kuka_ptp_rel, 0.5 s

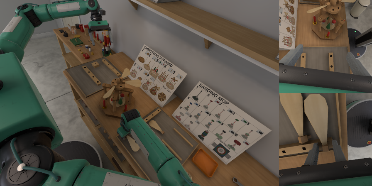R joints 94 55 -114 132 -103 70 -12, 410 -217 44, 0 5 -100, -100 0 0, 34. L joints 104 60 -89 91 132 -87 -64, 579 284 328, -11 -61 -79, -99 17 1, 110. Torso joints 618. Base. Camera 181 -432 773, 52 42 -74, 74 -65 14

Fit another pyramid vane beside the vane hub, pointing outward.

R: PTP_REL {A1 0.31, A2 0.01, A3 0.27, A4 0.09, A5 0.51, A6 0.31, A7 -0.31}
R: GRIP(0.0)
L: GRIP(110.0)
